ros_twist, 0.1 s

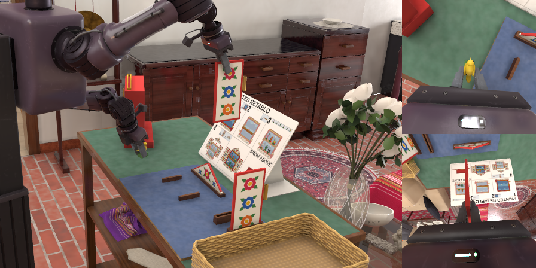R 550 -263 433, 41 -11 -90, 26 96 0, 7. L 413 12 80, 42 4 -90, 10 -100 0, 23. Base. Camera -577 -1342 825, 64 67 -37, 74 -68 4

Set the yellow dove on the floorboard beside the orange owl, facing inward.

right_twist: {linear: {x: 0.000, y: 0.000, z: 0.000}, angular: {x: 0.00, y: 0.00, z: 0.00}}
right_gripper: {position: 0.000}
left_twist: {linear: {x: -0.059, y: 0.167, z: -0.087}, angular: {x: -0.02, y: -0.01, z: 0.51}}
left_gripper: {position: 0.000}
cmd_vel: {linear: {x: 0.000, y: 0.000}, angular: {z: 0.00}}
